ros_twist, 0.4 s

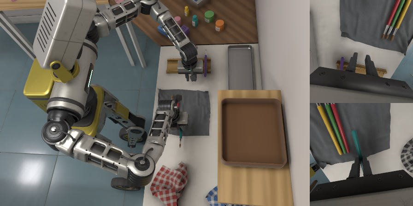R 414 -39 58, 18 0 -98, 98 -2 18, 10. L 452 213 71, 0 -1 -100, -100 0 0, 24. Base. Camera 549 -502 1222, -20 44 -88, 98 10 -17

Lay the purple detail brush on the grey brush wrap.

right_twist: {linear: {x: -0.070, y: 0.162, z: -0.005}, angular: {x: -0.01, y: 0.26, z: 0.02}}
right_gripper: {position: 0.008}
left_twist: {linear: {x: 0.093, y: 0.165, z: -0.005}, angular: {x: 0.01, y: -0.01, z: 0.00}}
left_gripper: {position: 0.031}
cmd_vel: {linear: {x: 0.000, y: 0.000}, angular: {z: 0.000}}
